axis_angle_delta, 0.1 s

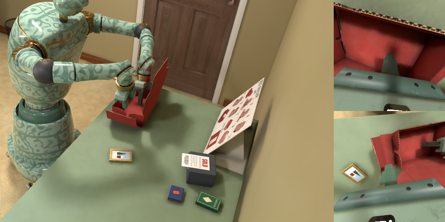R 592 -198 917, -2 25 -97, -9 96 26, 0. L 575 39 779, 7 -27 -96, -4 96 -27, 0. Base. Camera 1064 -1344 1830, -19 78 -59, 93 34 15

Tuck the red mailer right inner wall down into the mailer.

right position: 0.3 -4.5 -1.2; rotation: 0.81 0.14 -0.57 6.1
left position: 0.0 -0.1 -1.0; rotation: -0.94 -0.33 0.11 2.0
base: 0.0 0.0 0.0
